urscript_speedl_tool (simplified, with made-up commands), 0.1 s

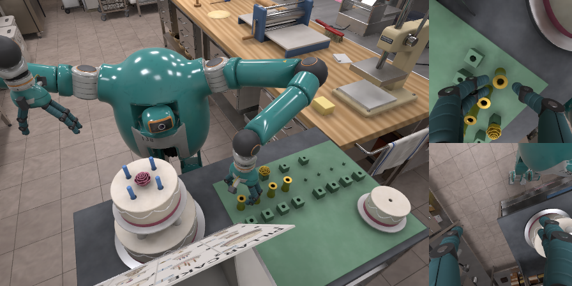R -490 489 558, 0 100 0, 100 0 8, 126, tips 0 -75 146, 12 74 147, -12 74 147. L 71 703 465, 0 100 0, -83 0 56, 39, tips 0 29 145, 12 -27 146, -12 -27 147. Base. Camera 786, -2 71 71, 100 2 0

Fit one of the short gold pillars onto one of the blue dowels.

right: speedl(in_tool([0.000, 0.000, 0.000, 0.00, 0.00, 0.00]), a=5)
right: rq_move(0)
right: set_thumb([0.000, 0.000, 0.000])
right: set_index([0.000, 0.000, 0.000])
right: set_middle([0.000, 0.000, 0.000])
left: speedl(in_tool([0.006, 0.000, 0.077, 0.00, 0.00, 0.00]), a=5)
left: rq_move(191)
left: set_thumb([0.000, -0.017, 0.000])
left: set_index([0.000, 0.016, 0.000])
left: set_middle([0.000, 0.016, 0.006])
set_base([0.000, 0.000, 0.00])
